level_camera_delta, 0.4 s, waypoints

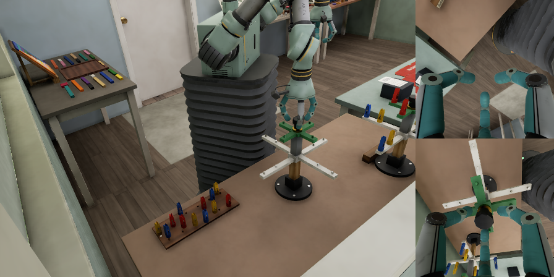R 246 525 860, 0 100 0, 14 0 99, 53, tips 0 -34 146, 30 17 146, -30 18 146. L 436 416 1309, 0 100 0, -94 0 -34, 38, tips 0 27 132, 23 -13 132, -23 -13 132. Base. Camera 829, -6 55 83, 99 10 0

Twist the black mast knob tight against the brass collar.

R501500500500387500501t500500500i500500500m500500500 L500500500500500500499t500501500i500500500m500500500 B500500500
